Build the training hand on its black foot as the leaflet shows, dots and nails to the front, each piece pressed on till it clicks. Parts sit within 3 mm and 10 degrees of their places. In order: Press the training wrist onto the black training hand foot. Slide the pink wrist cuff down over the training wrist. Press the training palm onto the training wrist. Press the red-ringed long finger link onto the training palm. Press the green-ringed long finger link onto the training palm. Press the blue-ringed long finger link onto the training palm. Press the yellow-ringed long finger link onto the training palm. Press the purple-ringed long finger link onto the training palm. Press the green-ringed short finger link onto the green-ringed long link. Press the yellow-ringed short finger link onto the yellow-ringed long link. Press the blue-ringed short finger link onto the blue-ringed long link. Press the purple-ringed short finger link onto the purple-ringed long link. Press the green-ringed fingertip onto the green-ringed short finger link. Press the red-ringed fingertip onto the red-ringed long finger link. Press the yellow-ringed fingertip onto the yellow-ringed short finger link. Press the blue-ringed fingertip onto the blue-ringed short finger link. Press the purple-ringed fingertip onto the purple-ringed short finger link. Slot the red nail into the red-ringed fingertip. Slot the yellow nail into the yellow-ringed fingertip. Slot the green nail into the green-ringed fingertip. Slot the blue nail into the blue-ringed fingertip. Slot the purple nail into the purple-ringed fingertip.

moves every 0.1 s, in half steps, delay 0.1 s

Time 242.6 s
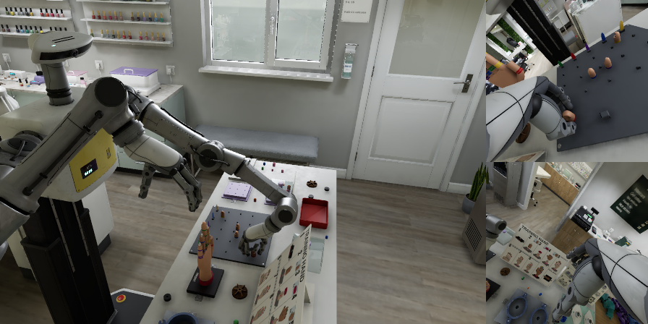C529 R460605400500600500597500476104t509490633i525612635m507613635r489613631e391591342 L511730488500600500600500500026t515470634i525429635m507428635r489457571e470644521

Lt501496500m500505500
Lt500497500i500503500m500505500
Lt500497500m500505500
Lt500502500i500503500m499500500
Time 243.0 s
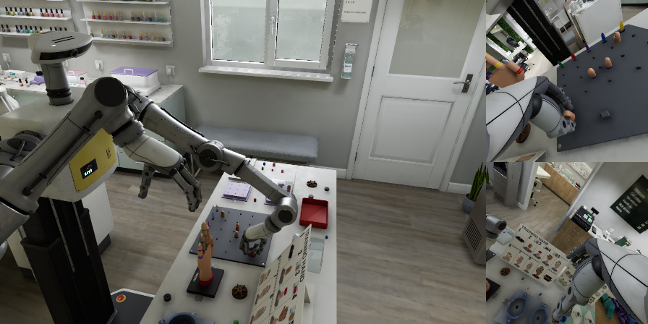C529 R460605400500600500597500476104t509490633i525612635m507613635r489613631e391591342 L511730488500600500600500500017t516466634i525432635m507434635r489457571e470644521

Li500503500
Li500503501m500499500
Li500503500
Li500504500
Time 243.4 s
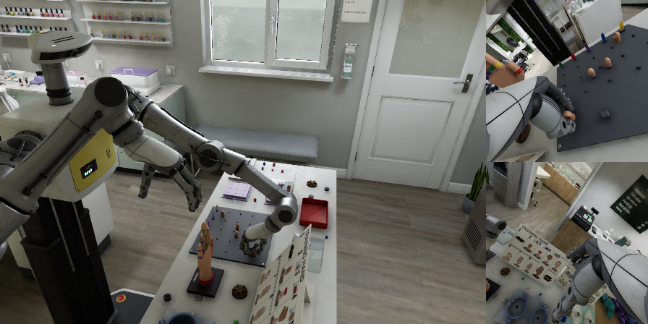C529 R460605400500600500597500476104t509490633i525612635m507613635r489613631e391591342 L511730488500600500600500500017t516468634i525435635m506434635r489457571e470644521

Li500506500
hold
Lt500498500i500500499m500502499
Lt500495499i500500499m500503499r500499498
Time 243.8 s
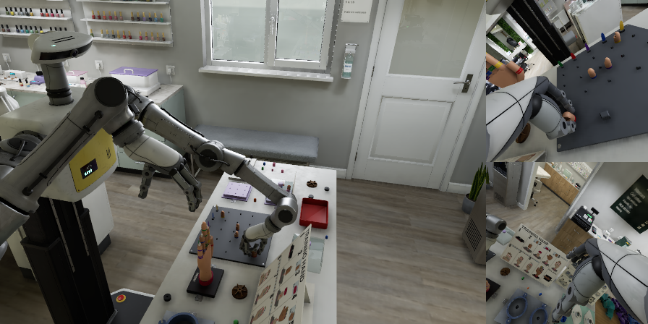C529 R460605400500600500597500476104t509490633i525612635m507613635r489613631e391591342 L511730488500600500600500500016t515469634i526440636m507434636r489457571e470644521

Lt501494499r500500497
Li499502499m500502499r500500497
L493494506m500503499r500500497e496508499
L493492506i499503499r500499498e493512498
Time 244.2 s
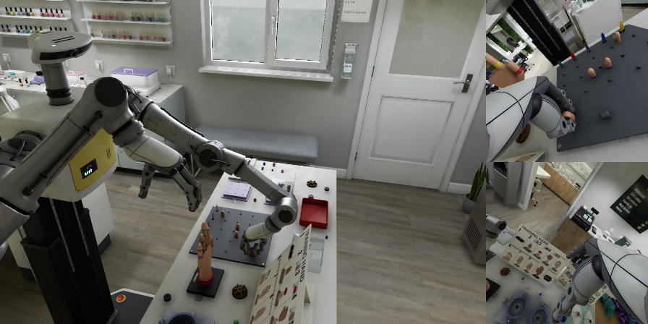C529 R460605400500600500597500476104t509490633i525612635m507613635r489613631e391591342 L511730488500600500600500500014t516467634i526439635m507435635r489457568e470644521

L495488505t500496499r500499498e502494501
L495480503r500499498e519466507
L495470505t500495499e529444517
L493462504t500495499e528444519
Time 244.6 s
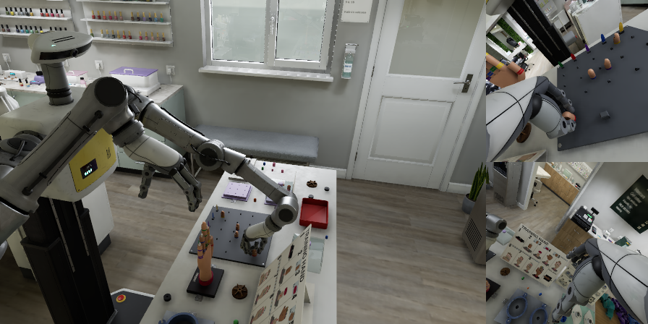C529 R460605400500600500597500476104t509490633i525612635m507613635r489613631e391591342 L512729488500600500600500500014t516467634i525439635m507436635r489456566e471642522

L493466504t500494499m500503499r500500499e516466514
L493476504t500493498i500503499r500499498e506490507
Lt500493498
Lt500493498m499504498r500499498
